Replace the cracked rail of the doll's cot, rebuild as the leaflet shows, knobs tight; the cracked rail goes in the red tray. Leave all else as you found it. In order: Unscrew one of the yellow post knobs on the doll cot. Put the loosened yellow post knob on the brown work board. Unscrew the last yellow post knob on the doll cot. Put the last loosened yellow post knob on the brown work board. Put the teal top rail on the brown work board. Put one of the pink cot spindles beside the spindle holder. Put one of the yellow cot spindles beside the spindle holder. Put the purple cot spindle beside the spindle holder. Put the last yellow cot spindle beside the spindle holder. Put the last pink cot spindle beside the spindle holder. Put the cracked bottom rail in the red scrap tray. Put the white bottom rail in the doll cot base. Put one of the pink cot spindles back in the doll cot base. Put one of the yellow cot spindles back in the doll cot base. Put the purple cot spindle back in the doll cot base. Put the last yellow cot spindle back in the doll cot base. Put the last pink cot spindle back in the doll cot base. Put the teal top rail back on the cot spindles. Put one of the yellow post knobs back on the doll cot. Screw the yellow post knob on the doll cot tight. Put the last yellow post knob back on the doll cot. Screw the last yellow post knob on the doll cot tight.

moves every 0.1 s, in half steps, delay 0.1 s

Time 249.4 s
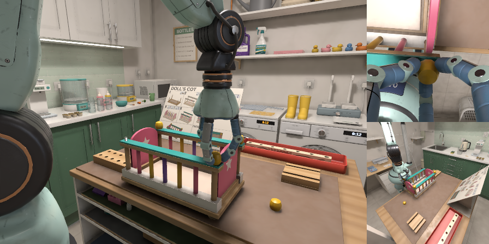C514 R512546360499600500547500412021t500482646i516509647m482507647e451432326

R498498498500546500500
R498498498500544500500
R498498496500546500500
R498498496500546500500
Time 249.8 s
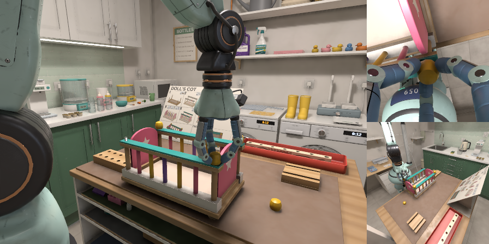C514 R512546360499600500515500401021t500482646i516509647m483507647e451432326

R500498498500546500500
R500498498500546500500
R498498498500546498500i483492491m517492492
R498498498500548498500
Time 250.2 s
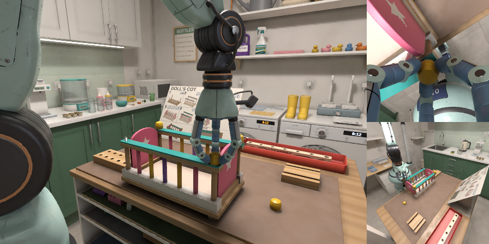C514 R512546360499600500481500402021t500482646i516509646m482507647e452432326

R500498498500546500500
R500498498500546500500
R500498498500546500500
R500498498500546500500
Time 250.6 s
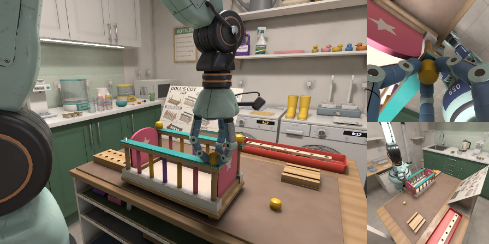C514 R512546360500600500448500415021t500482646i516508647m483508647e451432326

R500498498500542500500i481493490m515490492
R500498498500528500500
R500500498500498500500
hold
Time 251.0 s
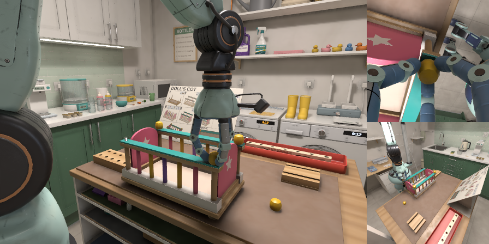C514 R512546360500600500426500433021t500482646i517508647m484509647e451432326

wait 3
Rt500512494i483494491m513490493
Rt500506498i492497497m506495498
Rt500499500i501500500m500501500
Rt500498500i502501500m498502500
R500500500t500496500i503502500m497503500
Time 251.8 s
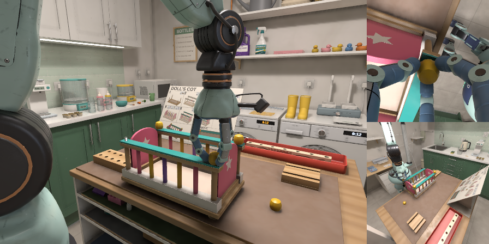C514 R512546360500600500429500429024t500480647i518508647m482509647e451432326

Rt500495499i504503499m496503499
Rt500496500i503503500
Rt500498500i501502500m499501500
Rm500501500
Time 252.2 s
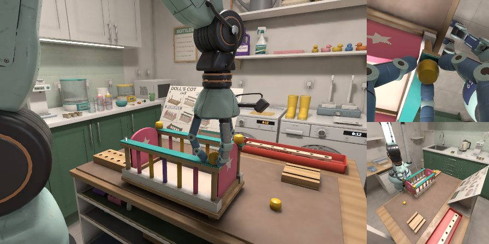C514 R512546360500600500429499429032t500476646i522511647m478512647e451432326

R500476500
R500442500t500496501i502502500m498502500
R510442501500474500500t500494500i505503500m495503500
R526464505500438500500
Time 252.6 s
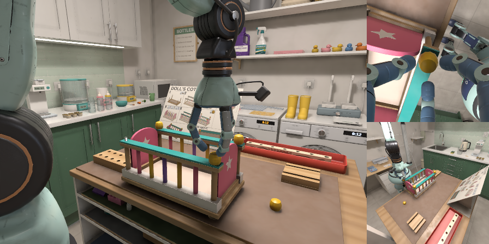C514 R512538360500600500431500428036t500474647i522513647m478513647e448432324

R535486508498412500500
R539496508498400500500i501501500
R539502508498394500500
R539504508500394500500
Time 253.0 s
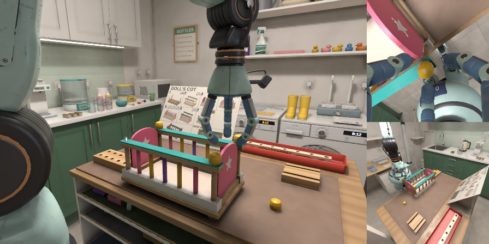C514 R519535362500600499491499400044t500470646i526515647m474515647e451432325

R537506508500394498500
R538510506500394498500
R536514506500394500500
R533518508500394500500
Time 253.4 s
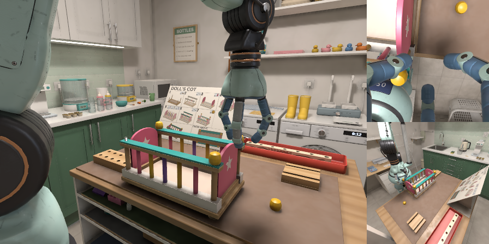C514 R527537363500600500564500424044t500470646i526515647m474515647e458434329

R531522507500394498500
R531526507500394498500
R531528507500394500500
R532530505500392500500
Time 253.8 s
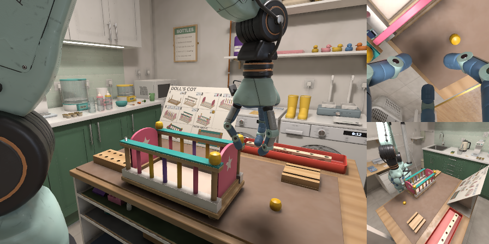C514 R534542365500600500600500493044t500470646i526515647m474515647e465437332

R530528505500394498500
R526526505500394498500
R524528505498392500500
R526530505498394500500
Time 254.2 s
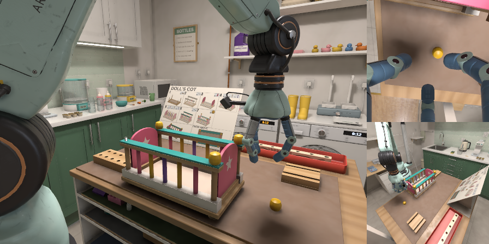C514 R541548366500600501575500567044t500470646i526515647m474515647e473440335

R527530507500394500500
R525530507500394500500
R526530505500394498500
R526530505500394498500
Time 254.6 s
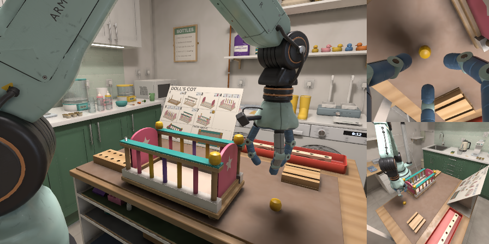C514 R546554368499600500505500600044t500470646i526515647m474515647e480444338

R524534505500398500500
R522538504498408500500
R514548504500436498500
R508558503500474498500
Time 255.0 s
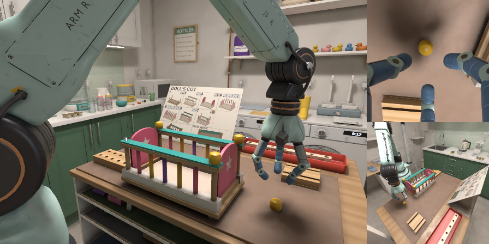C514 R551562369499600499438500579044t500470646i526515647m474515647e487449341

R502546500
hold
hold
hold
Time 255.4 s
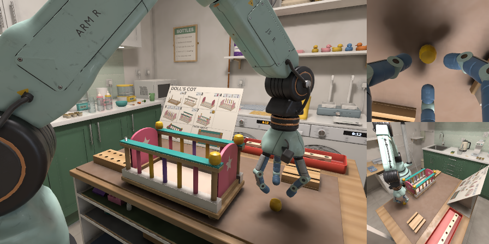C514 R552570369499600499434500575044t500470646i526515647m474515647e491453343

hold
R500520498
R500538498t500504500i496497500m505497500
R500540500
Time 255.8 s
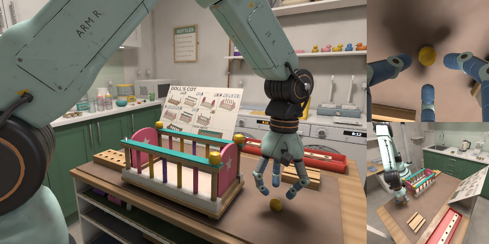C514 R552573368499600499434500575044t500470646i526515647m474515647e491453343

R500532500t500504500i496497500m505497500
R500528500t500504500i495498500m505497500
R500524500t500504500i495498500m505497500
R500514500t500504500i495498500m505497500
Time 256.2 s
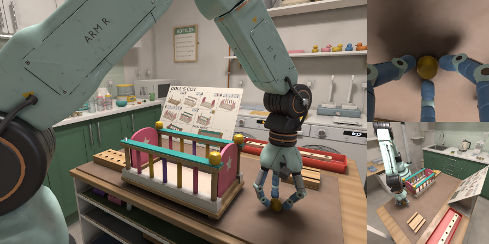C514 R552580369499600499434500575031t500476646i520512647m480511647e495457344

R500504500t500504500i495497500m505497500
Rt500504501i495497500m505497500
Rt500501499i497498498m504498498
R498496500t500506497i491494495m510495495
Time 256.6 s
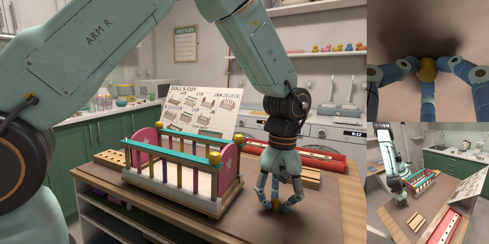C514 R552581369499600499434500575024t500479647i517510648m484509648e496458345

R496468502500496500500t500511494i485491491m515491491
R490434503500492500500t500513494i483491491m516491490
R477408508500486500500
R464394512500480500500
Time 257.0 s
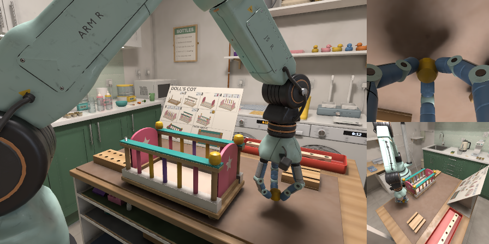C514 R550571369500600499431500572021t500480646i516509646m485508646e492454343

R456390515500478502500
R450394517500478502500m515492492
R435404521500476502500
R419418525500476502500
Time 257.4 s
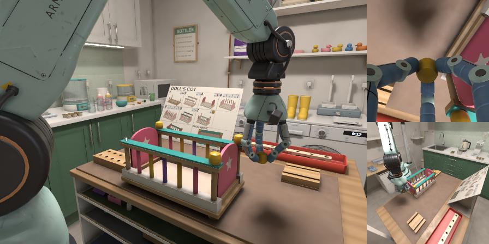C514 R540548372500600500420500560021t500480646i516509646m485508646e476443338

R404434532500476502500
R396456535500478502500
R389478536500476502500
R385496536500474502500
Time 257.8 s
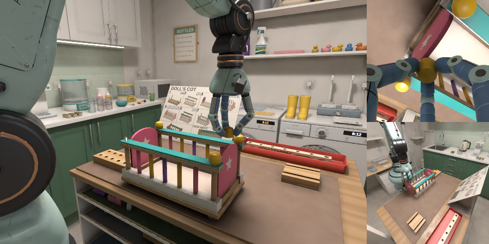C514 R519536379500600499411500545021t500480646i516509646m485508646e459435333

R383504537500474502500
R383506539500476502500
R383506539500476502500
R381508539502476502500
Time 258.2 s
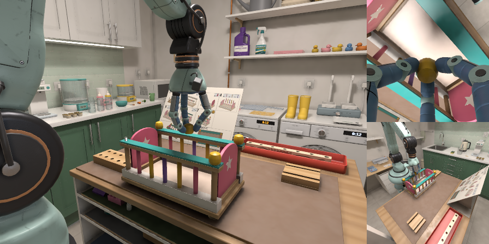C514 R494536387501600499404501528021t500480646i516509646m485508646e449432328

R381508537502476502500
R383506537500476504500
R383506537500476504500
R389508536502478502500
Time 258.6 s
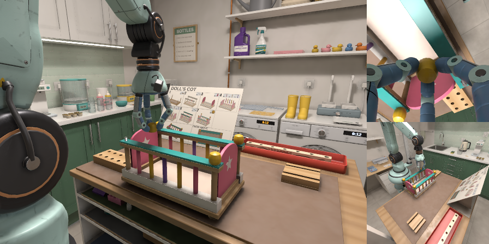C514 R469537395501600499401501510021t500480646i516509646m485508646e444432325

R406510530502482502500
R429510522500486504500
R462506514
R487502505502498502500
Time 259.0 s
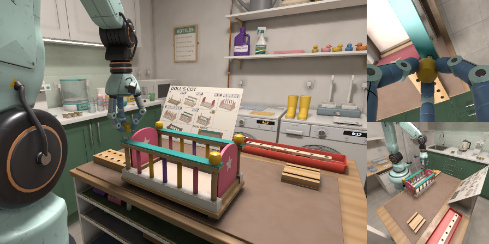C514 R452539400501600498400501498021t500480646i516509646m485508646e444432327

hold
hold
R500502500
R502506500
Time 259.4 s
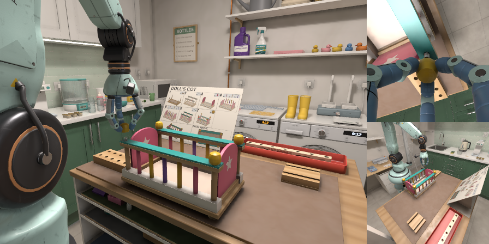C514 R451539400500600499400500498021t500480646i516509646m485508646e443432327

R502510498
R502512498
R502512498
R502510498
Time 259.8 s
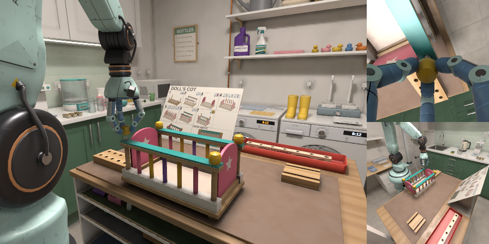C514 R452541400500600499400500498021t500480646i516509646m485508646e444432328

R500510498
R500510500
R500510500
R500508500
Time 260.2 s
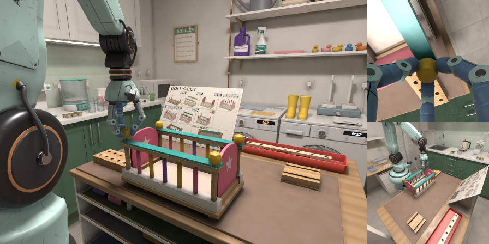C514 R452544400500600499400500498021t500480646i516509646m485508646e444432329

R500510500
hold
hold
R500502498500546500500
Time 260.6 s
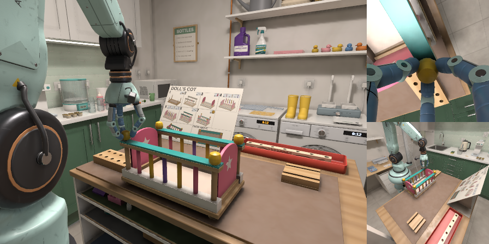C514 R452545400500600500400500498021t500480645i516509646m485508646e444432330

R500502498500594500500
R500502498500610500500
R500502498500612502500
R500502498500612502500
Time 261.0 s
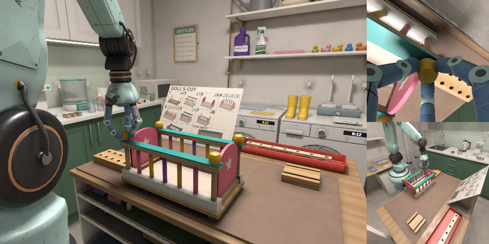C514 R452545400500600500419500559021t500480645i516509646m485508646e444432330

R498502498498612500500
R498500498498612500500
R498500498500612500500m516493492
R498502498500614500500
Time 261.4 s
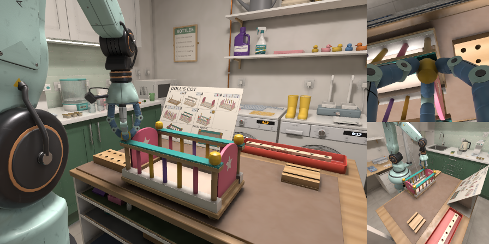C514 R452545400500600499489501599021t500480645i516509646m485508646e444432330

R496502498500614502500
R496500500500612502500
R496500500500612500500
R496500500500612500500
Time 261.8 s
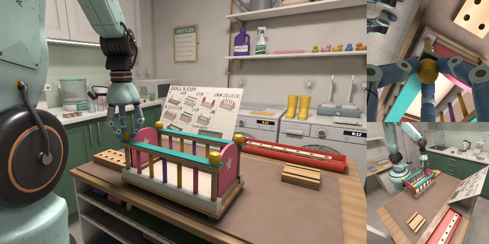C514 R452545400500600499566501575021t500481645i516510646m485509646e444432330

R496500502502614500500
R496500502502612500500
R496500502500612500500
R498500502500612500500
